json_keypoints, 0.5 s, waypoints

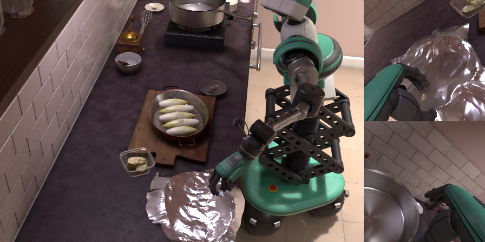R 458 -220 286, 35 -6 -94, 92 -16 35, 96, tips 15 -12 123, 21 106 124, 4 106 125, -13 107 122, -28 104 102. L 319 850 36, 2 1 -100, -79 -62 -3, 43, tips 15 -18 124, 24 -76 125, 7 -76 125, -10 -40 66, -21 -39 60. Camera 314 1981 1176, 10 -78 -62, -99 -15 3
{"right": {"points": [416.0, -212.8, 397.9, 404.2, -210.3, 265.2, 511.2, -228.8, 306.0], "thumb": [15.0, -12.0, 123.1], "index": [21.1, 105.6, 124.2], "middle": [3.9, 106.3, 125.3], "ring": [-12.5, 106.7, 121.6], "little": [-28.1, 104.4, 102.2]}, "left": {"points": [316.6, 849.0, 155.6, 294.5, 830.9, 34.8, 344.2, 869.9, 36.4], "thumb": [15.3, -17.8, 124.2], "index": [23.6, -75.6, 125.3], "middle": [6.6, -76.3, 124.9], "ring": [-10.0, -40.1, 66.3], "little": [-20.8, -38.7, 59.8]}}

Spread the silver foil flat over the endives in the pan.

{"right": {"points": [416.1, -213.0, 397.9, 404.2, -210.4, 265.1, 511.2, -228.9, 305.9]}, "left": {"points": [315.5, 847.8, 134.4, 293.2, 829.9, 13.7, 343.1, 868.4, 15.2], "thumb": [15.4, -17.4, 125.0], "index": [23.6, -74.8, 125.3], "ring": [-10.0, -40.1, 66.5], "little": [-21.1, -38.8, 59.0]}}
